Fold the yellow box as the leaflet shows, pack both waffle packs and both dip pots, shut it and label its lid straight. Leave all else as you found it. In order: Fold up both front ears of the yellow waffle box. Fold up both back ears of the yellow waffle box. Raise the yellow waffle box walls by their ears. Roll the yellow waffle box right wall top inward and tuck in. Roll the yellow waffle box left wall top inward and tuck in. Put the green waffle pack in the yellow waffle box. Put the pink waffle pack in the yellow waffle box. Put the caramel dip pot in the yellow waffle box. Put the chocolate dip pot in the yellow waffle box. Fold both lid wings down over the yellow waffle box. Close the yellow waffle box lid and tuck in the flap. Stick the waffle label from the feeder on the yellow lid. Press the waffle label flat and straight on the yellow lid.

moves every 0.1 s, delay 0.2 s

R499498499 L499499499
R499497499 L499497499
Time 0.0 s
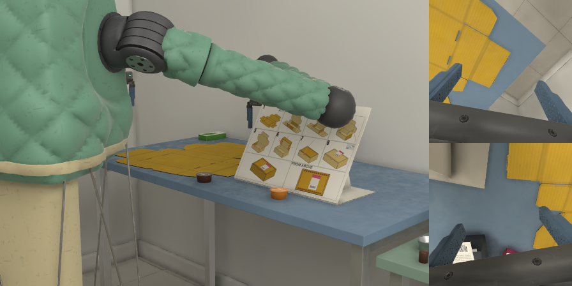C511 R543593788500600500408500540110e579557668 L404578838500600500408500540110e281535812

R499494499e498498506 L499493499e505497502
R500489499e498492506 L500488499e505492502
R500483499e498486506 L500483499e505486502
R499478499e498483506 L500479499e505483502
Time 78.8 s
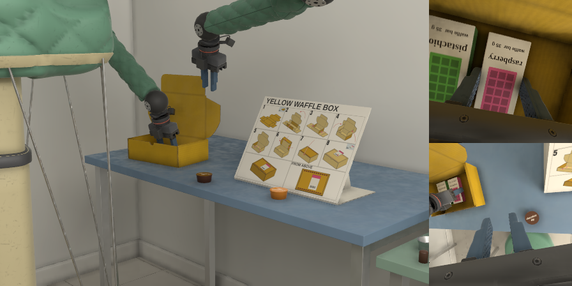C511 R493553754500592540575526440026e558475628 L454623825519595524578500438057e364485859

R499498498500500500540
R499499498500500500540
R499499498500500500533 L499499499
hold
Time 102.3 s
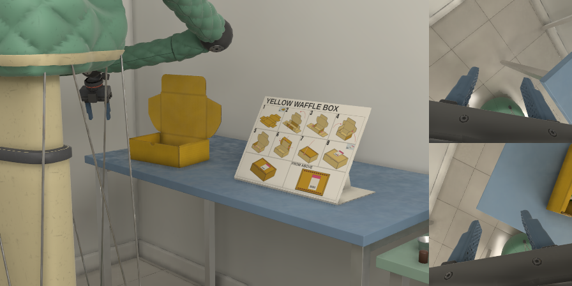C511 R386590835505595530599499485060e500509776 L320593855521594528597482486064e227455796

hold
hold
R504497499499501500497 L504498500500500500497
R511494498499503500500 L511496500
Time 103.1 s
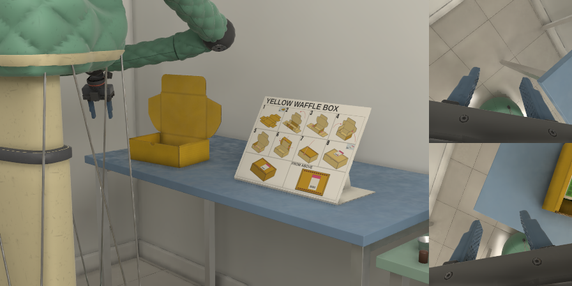C511 R391588835506596528598499480057e503508775 L325592856521594527598482487061e229456799

R556469493486532506500 L570482511479482502497
R550468492487532508497 L569481511476480501500e553514556
R545468491488532510500 L569480510474478499500e555510553
R543467490489533511497 L570479511473477497500
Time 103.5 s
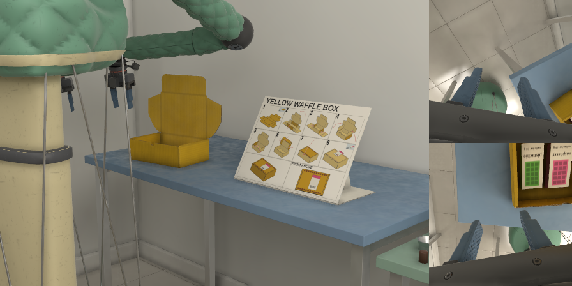C511 R412577833507599508584499446057e518507766 L350586860514599509598486510055e243463818

R541469490490533512500 L568481510473476495500
R541470490491533513500 L569480510474476493500
R542471491493533515500 L571481510475477491500
R543471491495533516500 L572482510477479489500e547521526
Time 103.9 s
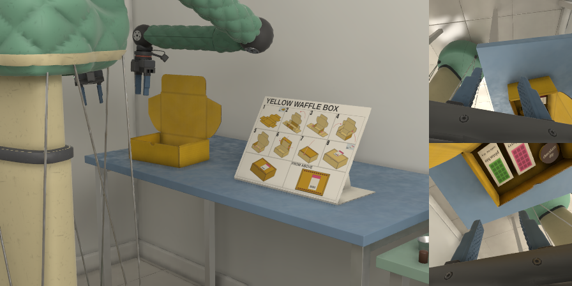C511 R430565830491599493551498414054e533509753 L378579865519595477589493545055e263467836

R544472491497533516500e533508450 L572484509480481488500e545521522
R547473491499534516500 L571487507484482489500e545522520
R550474492501533516500 L564496501489487492500e542524516
R552478492502532516500 L554507493494492494500e540525513
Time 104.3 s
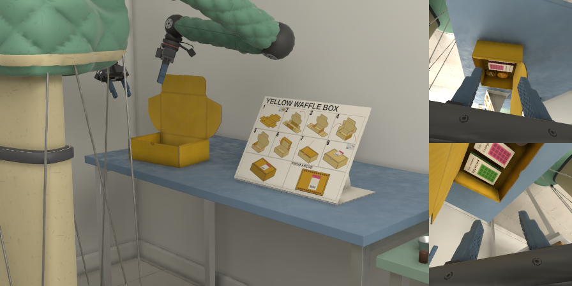C511 R448554827467594495507497400054e548513733 L408572870541580457571501570055e280474846

R558480494504532515500 L542522484497496497500e538527510
R561485496506530514500 L532530479e535525508
R555494499506525510500 L520527481e527520505
R543505504505518507500 L512516487e520513504
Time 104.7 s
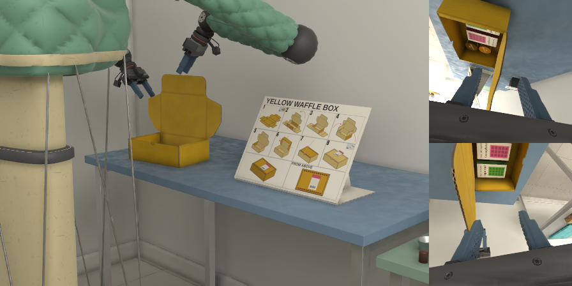C511 R470544824449584517462496408054e560515706 L431575869554571454562504579055e294482851

R514519511503509504500 L504506494
R491531515501504502500 L501502498
R478530515
R480525512
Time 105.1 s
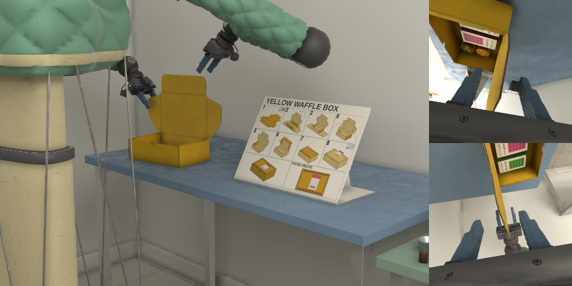C511 R487546826447577537439496421054e564518689 L437583863554571454561504579055e300486852

R489513506
R496504501
hold
hold
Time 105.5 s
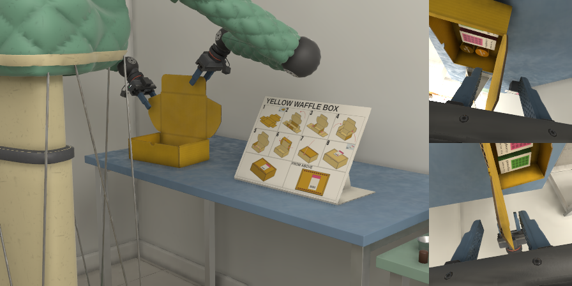C511 R480557831447576537438495421054e559524694 L437583864554571454561504579055e300486852

hold
hold
R499499499 L499499499
R498499500 L498499500
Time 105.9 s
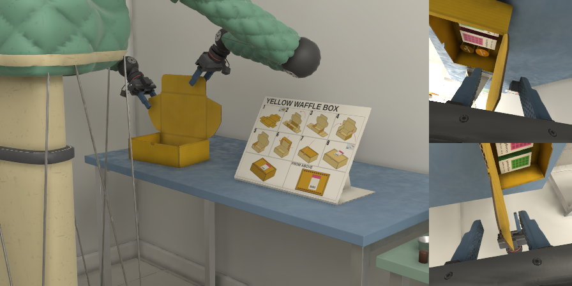C511 R480557831447576537438496421054e559524694 L437583863554571454561504579055e300486852

hold
hold
L500498498
hold
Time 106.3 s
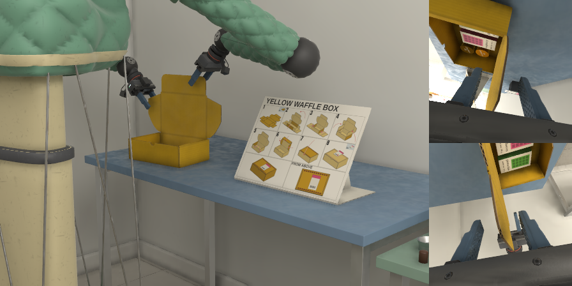C511 R479557832447576537438496421054e558524695 L437583864554571454561504579055e299486852

R500499498500500500460 L500499498500500500460
R500499498500500500460 L500499499500500500460
R500498499500500500460 L500499499500500500460
R500498499500500500460 L500498499500500500460
R500498498500500500469 L500498498500500500471
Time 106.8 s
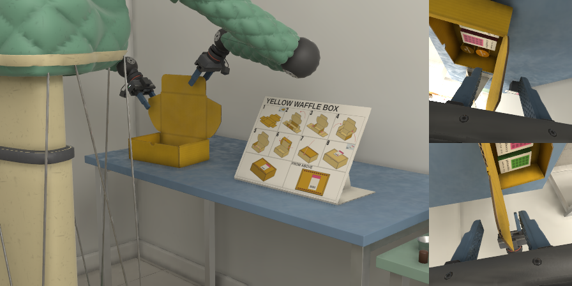C511 R479557832447576537438496421053e558524695 L436583864554571454561504579051e299486852

R500499498
hold
hold
hold
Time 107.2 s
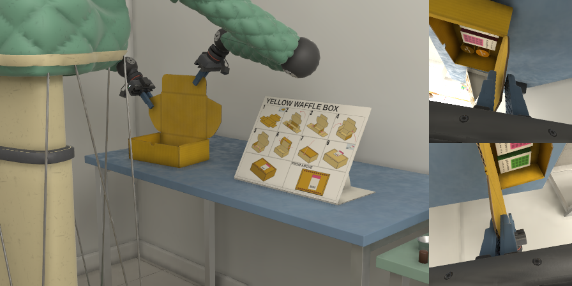C511 R479557832447577537438496421002e558524695 L436583864554571454561504579015e299486852

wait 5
L501498498
hold
hold
R498499495504500497500 L501497496501499499500
R495499491509500493500 L500497494502498498500
